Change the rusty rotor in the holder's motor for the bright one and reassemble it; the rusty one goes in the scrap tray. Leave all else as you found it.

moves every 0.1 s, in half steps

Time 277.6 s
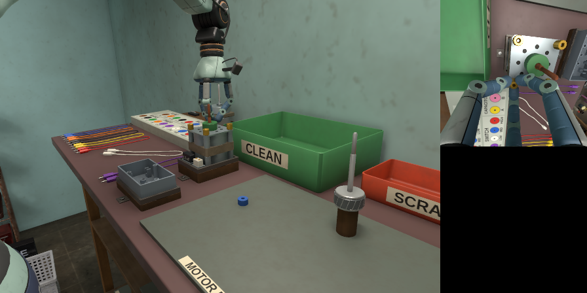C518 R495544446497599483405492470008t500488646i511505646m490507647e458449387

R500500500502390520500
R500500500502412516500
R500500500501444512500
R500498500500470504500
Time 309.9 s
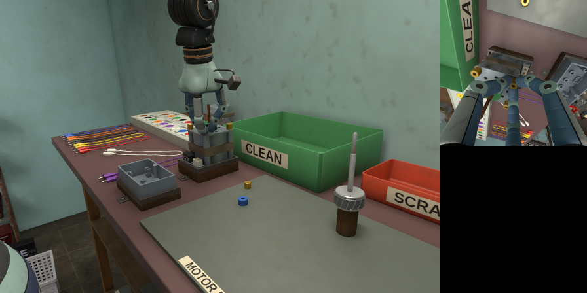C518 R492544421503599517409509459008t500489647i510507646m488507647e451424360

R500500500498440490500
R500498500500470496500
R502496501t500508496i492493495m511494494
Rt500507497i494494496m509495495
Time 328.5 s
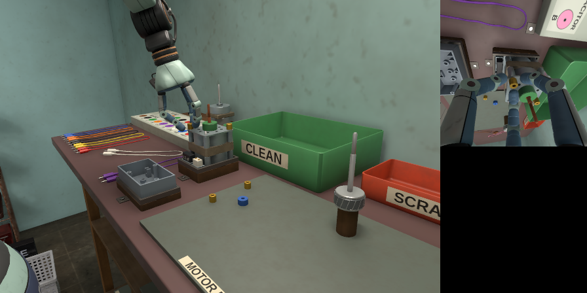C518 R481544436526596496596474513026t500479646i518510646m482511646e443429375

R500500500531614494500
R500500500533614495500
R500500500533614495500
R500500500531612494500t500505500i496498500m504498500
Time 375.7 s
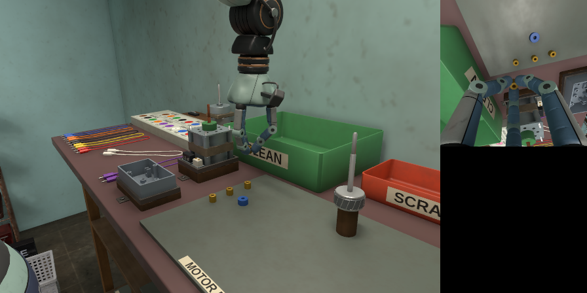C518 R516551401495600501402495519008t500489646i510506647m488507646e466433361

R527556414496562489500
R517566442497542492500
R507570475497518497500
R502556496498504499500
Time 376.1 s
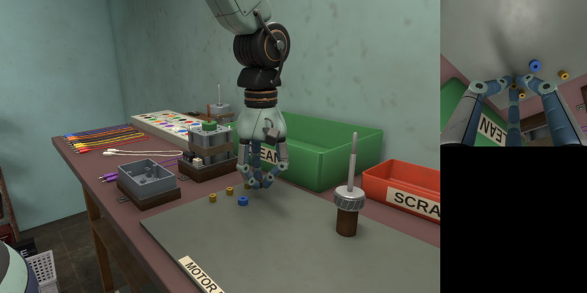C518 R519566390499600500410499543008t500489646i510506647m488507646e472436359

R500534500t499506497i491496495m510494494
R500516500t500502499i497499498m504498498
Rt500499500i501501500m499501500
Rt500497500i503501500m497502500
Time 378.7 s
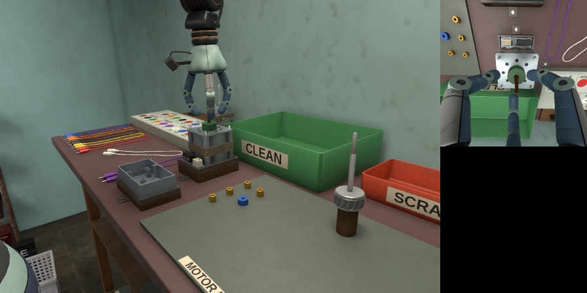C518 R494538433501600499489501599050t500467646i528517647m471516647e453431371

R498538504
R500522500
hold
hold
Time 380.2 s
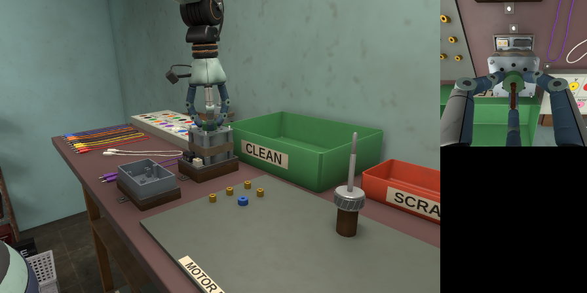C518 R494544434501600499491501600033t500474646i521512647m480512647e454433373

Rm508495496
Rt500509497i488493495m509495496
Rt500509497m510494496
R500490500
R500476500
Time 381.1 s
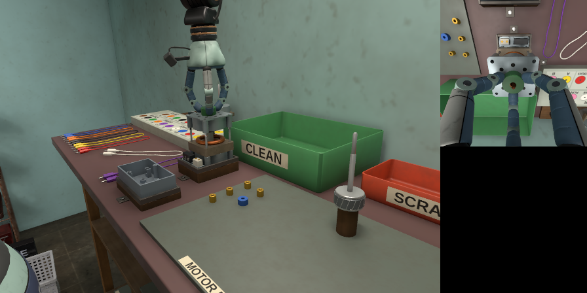C518 R494533434501600500491500600031t500475646i520512646m480511646e452430370

R500440500t500513495i484490492m515492493
R500430500
R499428482
R493438456i484489492
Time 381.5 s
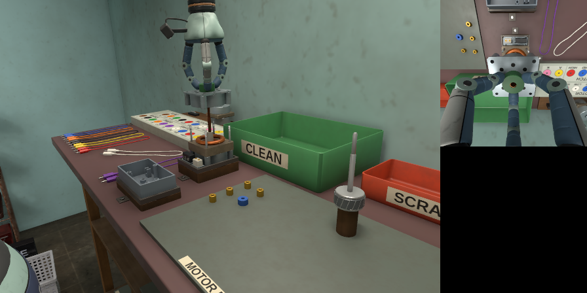C518 R493519431501600500491500600031t500475646i520512646m481511646e449425365

R490466428
R485498409
R486514398
R485516395
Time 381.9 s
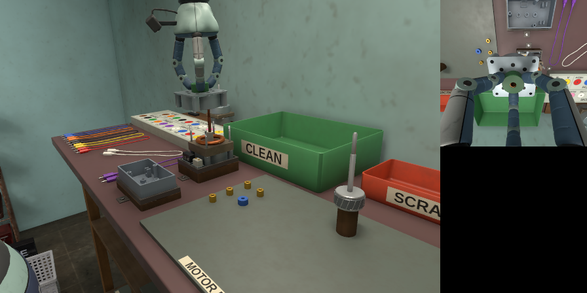C518 R490518411501600500491500600031t500475646i520511646m481511646e443417352

R486516398
R485518395
R485516395499500502500
R486516398
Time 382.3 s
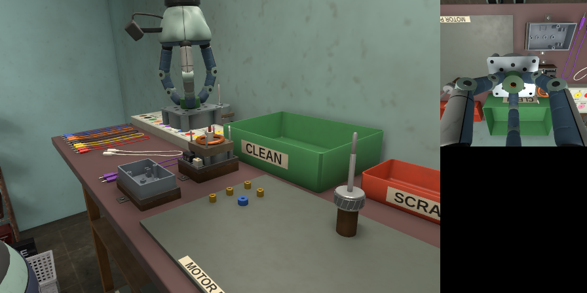C518 R487522388500600501491499600031t500475646i520511646m481511646e436411339

R486526402m514491493
R485540409
R490564432
R495586461
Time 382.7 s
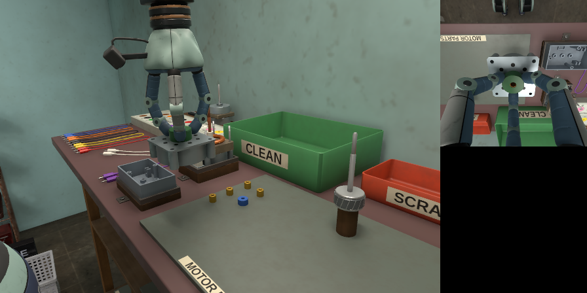C518 R485534371500600500491500600031t500475646i520511646m481511646e433410334

R498600484
R500600496
R498588499
R498570499
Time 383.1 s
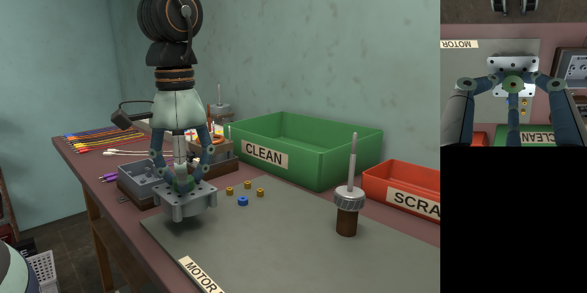C518 R484554370500600499491501600031t500475646i520511646m481511646e447416343

R500550500
R500532500t500512496i486490493m512492494
R500518500t500505498i493495497m506496497
Rt500499500i501500500m499500500
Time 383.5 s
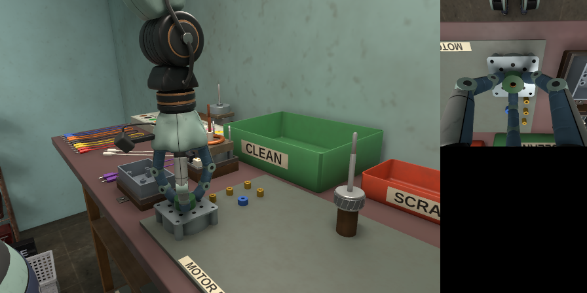C518 R485560370500600499491501600032t500475646i520512647m480511646e453420348

Rt500498500i502501500m498502500
Rt500496500i504502500m496502500
Rt500492500i508505500m492505500
hold
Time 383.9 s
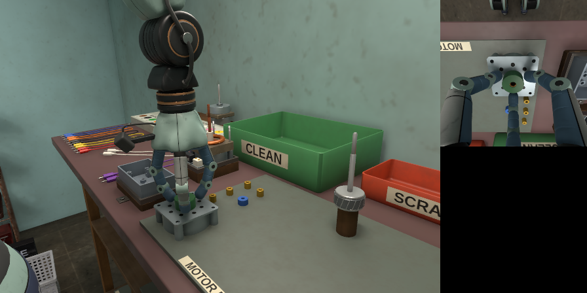C518 R485560370500600499491501600044t500468646i526515647m475514646e453420348

Rt500497500i505503500m495503500
hold
hold
R500482500
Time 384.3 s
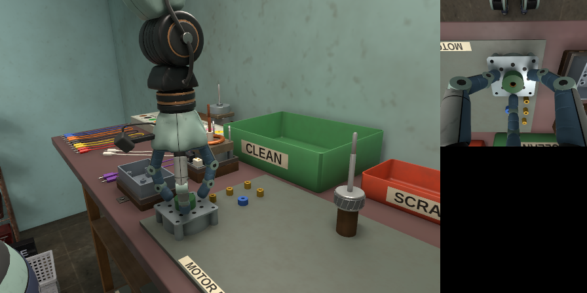C518 R484560370500600499491501600050t500467646i529517647m472516646e453420348

R500462504t500506500i494497500m505498500
R504444521t500502500i498499499m501500500
R507438544t500505498i492496497m507496498
R510444572t500505500i495497500m504498500
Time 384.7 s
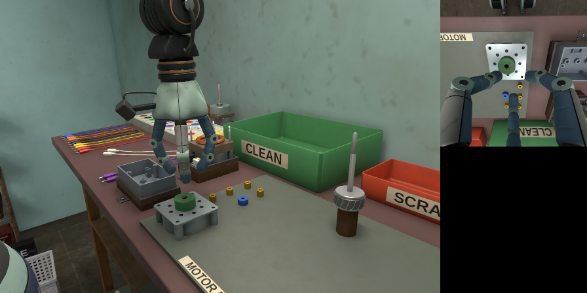C518 R485548377501600500491500600040t500471646i524514645m476514646e446415344

R514454593t500504501i497498501
R516458603t500502501i499499501m502499501
R515460605t500504500i497498500m503498500
R514460602t500502500i499499500m501499500
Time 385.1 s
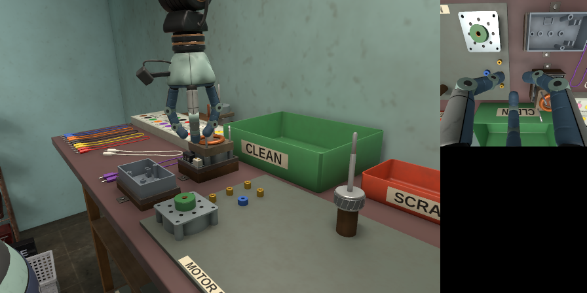C518 R488538399500600499491501600033t500476647i521512646m479512646e446417350

R516458603t500506498i493496498m506497498
R515458605t500501500i498499500m502499500
R516460603t500504498i495497498m505497498
R516462599t500498501i501501501m498501501
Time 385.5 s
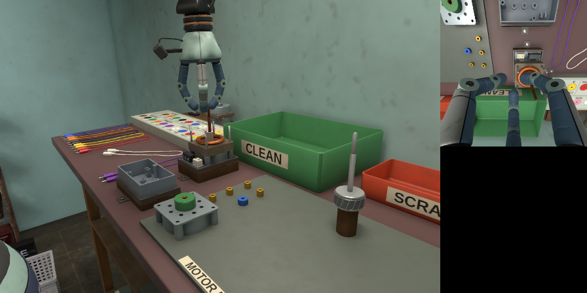C518 R492529421500600499491501600024t500479645i517510645m483510645e448422359

R514466589t500504499i495497498m504497498
R510482568t500508497i490494495m509495496
R505498539t500499501i501501501m498501501
R502504516i505503503m496502503
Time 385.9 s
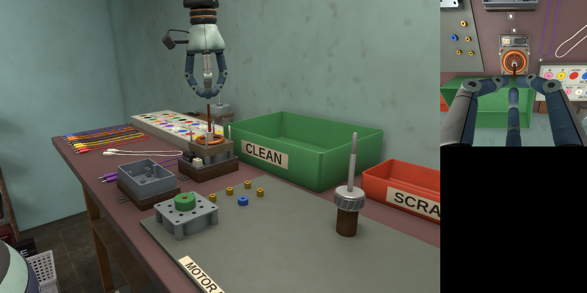C518 R493526434500600499491501600017t500482645i513507644m486508644e451427367

R500502504501500498500
R500500500
Ri502501500
R501502498
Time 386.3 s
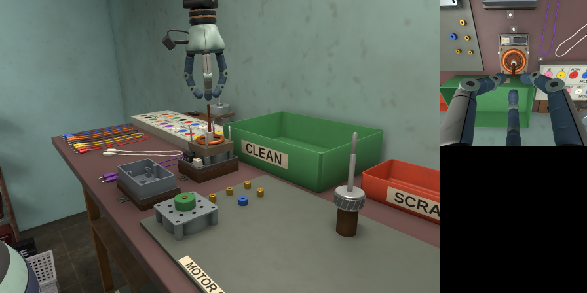C518 R493526434500600499491501600027t500478647i519511647m481511647e451428368

R501516498
R500532500
R499552502
R499568502
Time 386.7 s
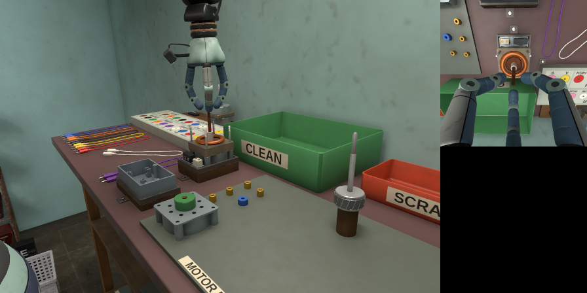C518 R493535434500600499491501600028t500478647i519511647m481511647e452430370

R500574500
R500568500t500506500i496498500m505497500
R500554500
R498538499i496498500m505497500
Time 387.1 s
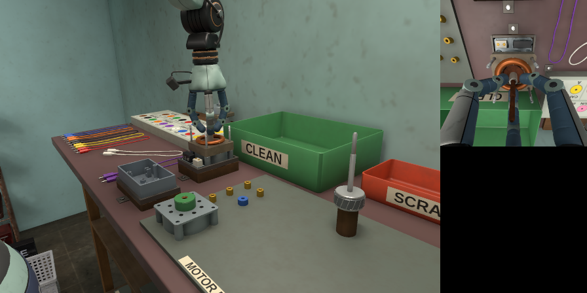C518 R493548434500600499491501600020t500483647i516510647m485509647e455435374

R498520499t500506500i496497500m505497500
Rt500505500i496497500m505497500
Rt500505500i496497500m505497500
Rt500500499i495498500m502499499
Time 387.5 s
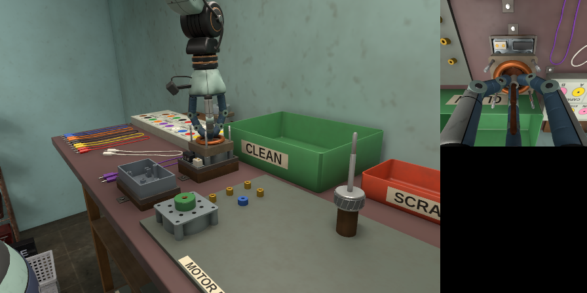C518 R493550434500600499491501600012t500487648i513507647m488507648e456436375

Rt500503499i498499499m504498498
Rt500506497i494497497m508496496
Rt500510496i491495494m512493494
hold
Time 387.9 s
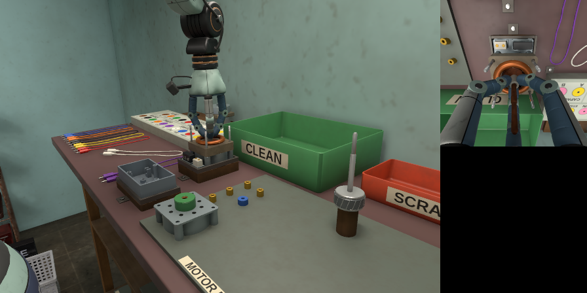C518 R493550434501600499491501600010t500488647i512507647m489506647e456436375

Rt500507496i492496495m508495495
Rt500507497
Ri492495496
R499498502
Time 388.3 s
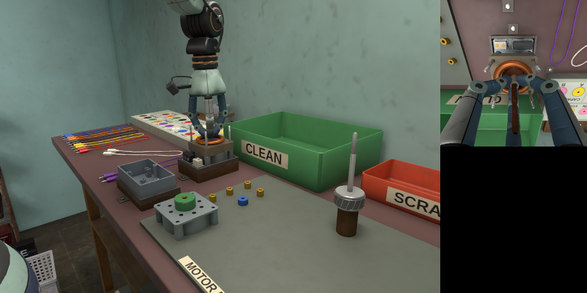C518 R493550434501600499491501600010t500488647i512507646m489506647e456436375

hold
hold
R500500500
hold
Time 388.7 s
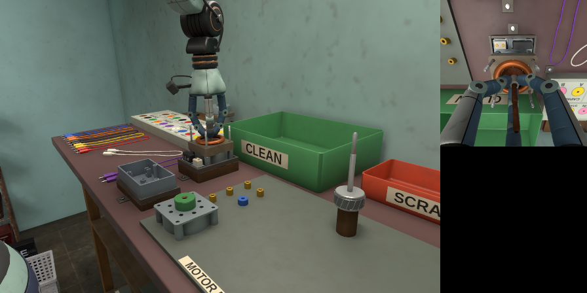C518 R493549434501600499491501600010t500488647i513507646m489506647e456436375

R500494500
R500480500
R500464500
R500450500
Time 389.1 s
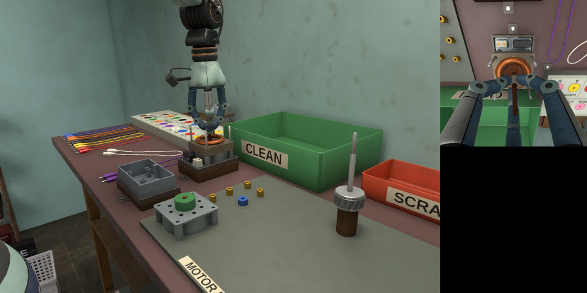C518 R493544434501600500491500600010t500488647i513507647m490506647e455434374

R500440500
R500438500
R500436500
R500438500
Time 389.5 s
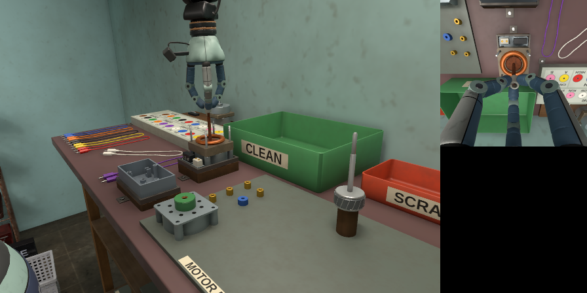C518 R493530434501600500491500600010t500488647i513507647m490506647e452429369

R504434495
R512430483
R528442462
R544472439
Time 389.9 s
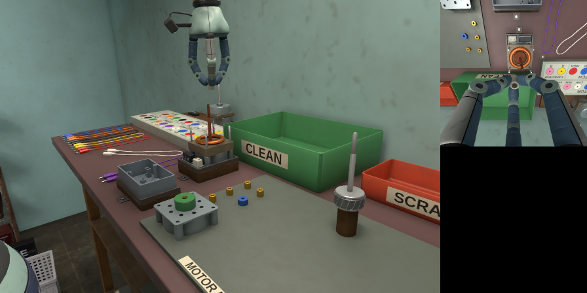C518 R497517428501600500491500600010t500488647i513507647m490506647e450425363

R556494422
R559500415
R559500415
R558502418i491495495m508495496
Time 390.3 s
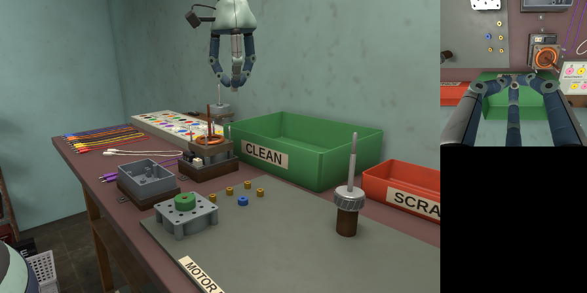C518 R510517410500600500491500600010t500488647i513507647m490506647e452422355

R558502416
R558502418m507496497
R558500416
R558500416
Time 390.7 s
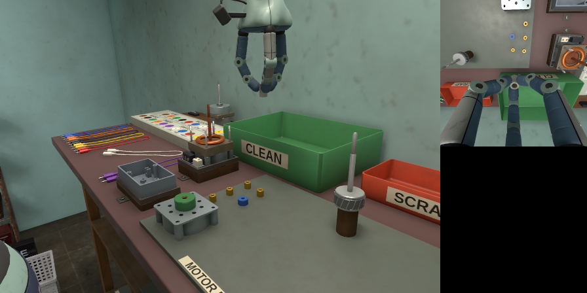C518 R523517392500600500491500600010t500488647i512507646m489506647e455421349

R559500415
R558502416
R558502418m509495495
R559502415m508495496
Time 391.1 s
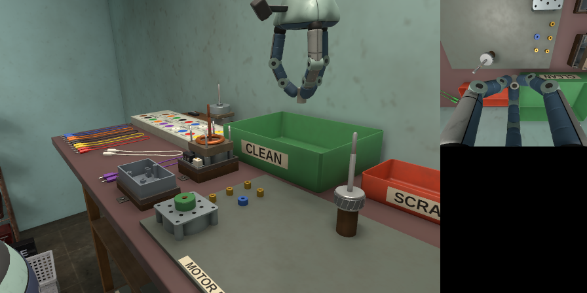C518 R536518374500600500491500600010t500488647i512507646m489506647e461422343

R557502420
R554502426500502500500
R541506441
R525512463
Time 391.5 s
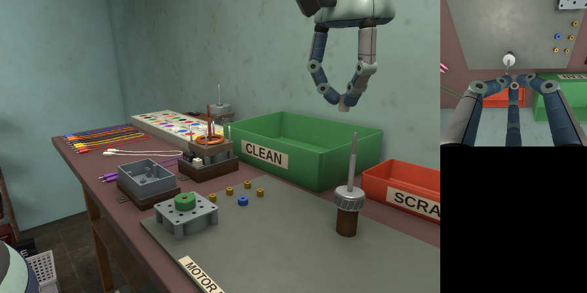C518 R546519359500600500491500600010t500488647i512507646m489506647e467425339

R512512481m508496496
R505506493
hold
hold
hold
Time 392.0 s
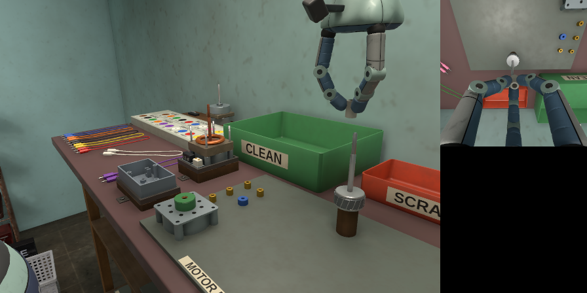C518 R547520358500600500491500600010t500488647i512507646m489506647e468426338

R504506502
R508512501
R511518500
R509522500
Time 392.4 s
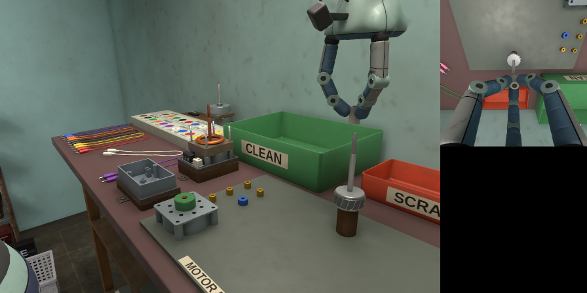C518 R549523358500600500491500600010t500488647i512507646m489506647e470427339

R506524501
R502526501
R500532500
R500536500
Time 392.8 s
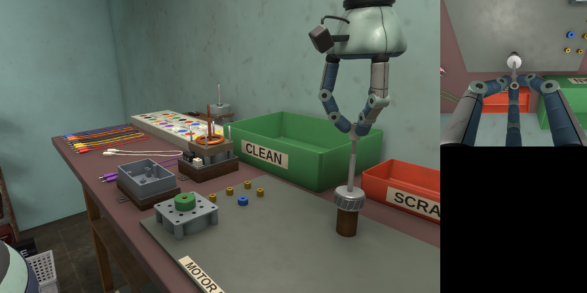C518 R549529358500600500492500600010t500488647i512507646m489506647e473429339

R500538500
R500540500
R500542500
R500542500500498500500
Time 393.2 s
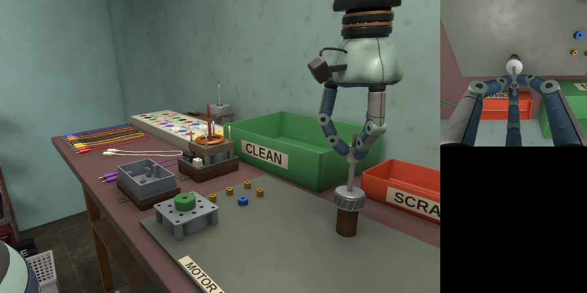C518 R549538358500600500491500600010t500488647i512507646m489506647e476432340

R500548500
R500550500
R500542500
R500528500
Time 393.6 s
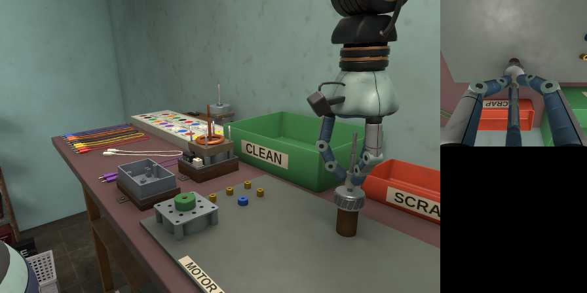C518 R549548358500600500491500600010t500488647i512507646m489506647e480435341

R499512502
R499504502
hold
hold
Rt500503498i496497498m504498498
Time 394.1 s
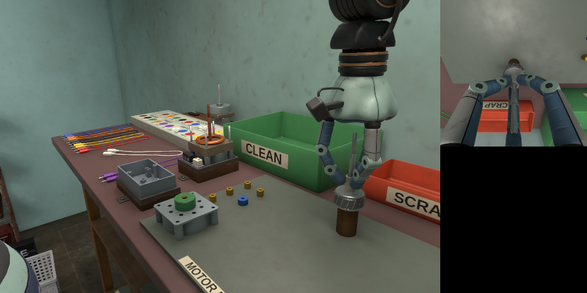C518 R549549358500600500491500600010t500488647i512507646m489506647e480436341

R500496500t500499500i499500500m501500500
R500488500t500498500i502501500m498501500
R500476500t500496500i503502500m496502500
R501456498t500491499i508505499m491505499
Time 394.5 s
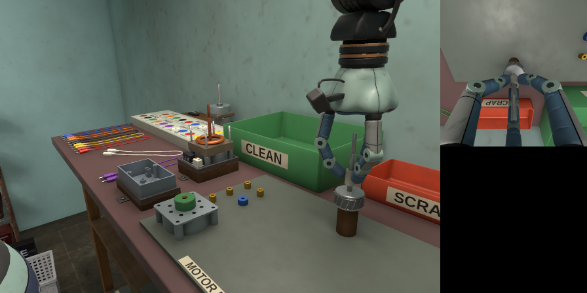C518 R549545358500600500491500600015t500485647i515508647m487508647e479435341

R501438498i508505500
R500420500t500494500i503502500m495503500
R496412505t500498500m498501500
R483420523
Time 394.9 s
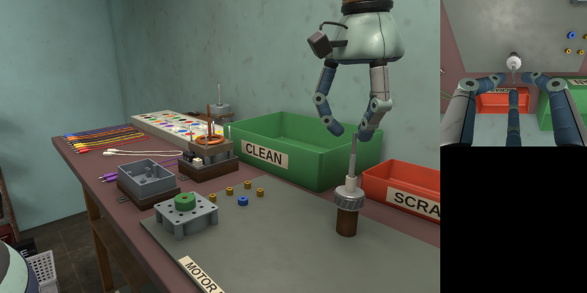C518 R549528359501600500491500600029t500478646i520511646m481511647e473429340

R466442548
R449468572
R439492585
R435502589
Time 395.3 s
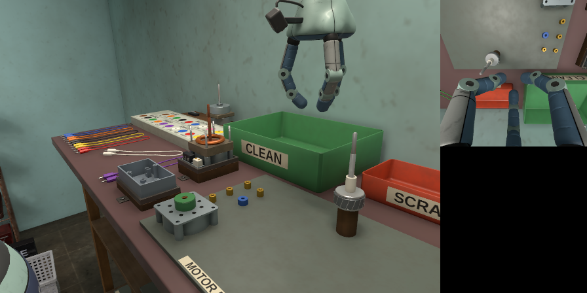C518 R537522374501600500491500600028t500478646i519511646m481511647e465424343

R435504589
R435504589
R434504591
R434504591
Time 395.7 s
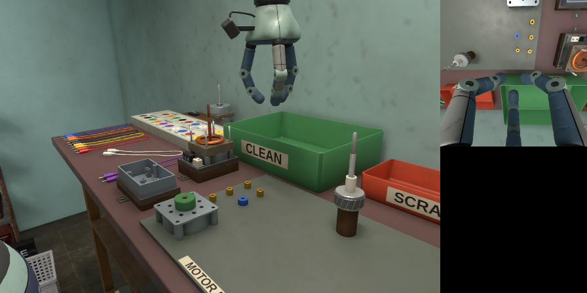C518 R523523394500600499491501600028t500478646i519511646m481511647e458423349

R434502591
R434502591
R436504588
R435504589
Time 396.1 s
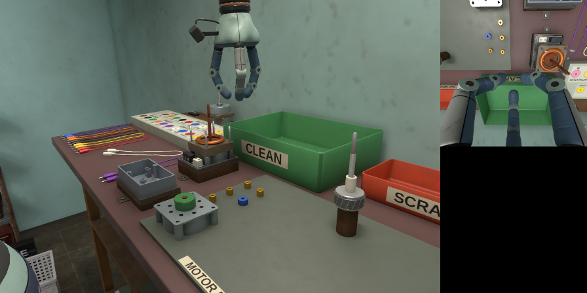C518 R508523414500600499491501600028t500478646i519511646m481511647e454423356

R436504588500500500500
R438504587
R444504578
R460510557
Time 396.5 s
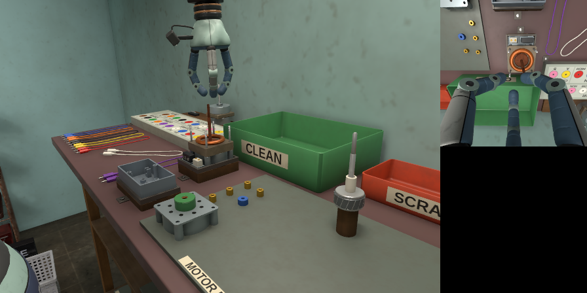C518 R495524431501600499491501600028t500478646i519511646m481511647e451426365

R476514531
R491510511
R498504504
hold
R500500500
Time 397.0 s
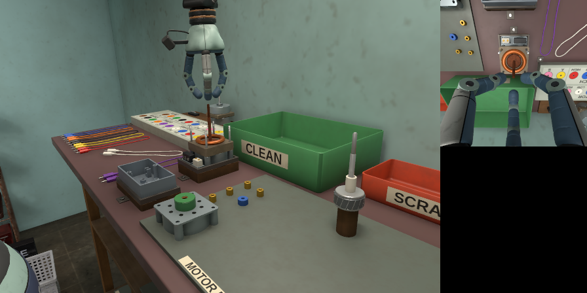C518 R493526434500600499491501600028t500478646i519511646m481511647e451428368

R500502500
R500516500
R500532500t500505500i495498500m505497500
R500548500t500506500i496498500m504498500
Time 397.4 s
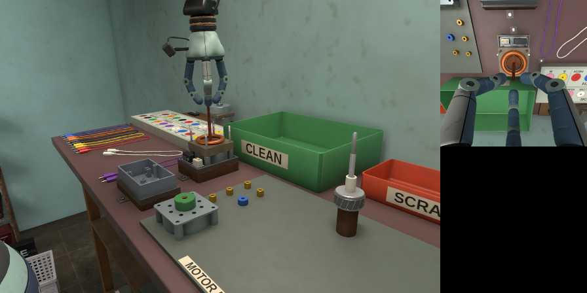C518 R493531434500600499491501600024t500480646i517510647m482510647e451429369

R500556500t500507498i491495496m509494496
R500550500t500503500i497498500m504498500
R500540500t500504501i497498501m504498501
R500522500t500502501m501500502
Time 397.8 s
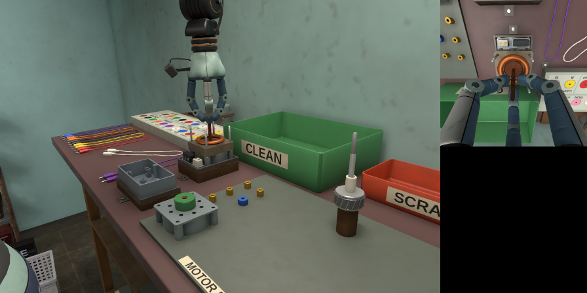C518 R493541434500600499491501600013t500485647i513507646m488507647e454432372

Rt500504501i497498501m503498501
Rt500507497i491495495m509494495
Rt500514492i482490488m519489488
Rt500503500i496498500m502499500
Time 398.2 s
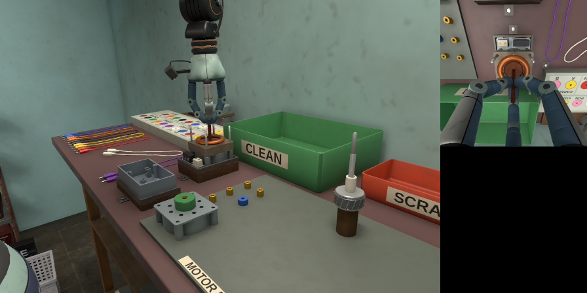C518 R493541434500600499491501600003t500490645i508505645m492504645e454432372

Rt500507497i492495496m509495495
Rt500516491i481489487m520489486
Rt500524484i472484476m529483475
hold
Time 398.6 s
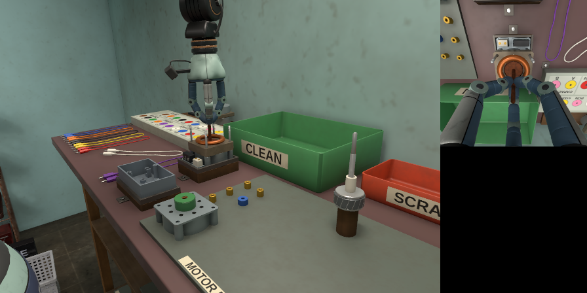C518 R493541434500600499491501600001t500491646i507505645m493505645e454432372

Ri474484477m527484477
Rt500522485
Rm526483477
hold
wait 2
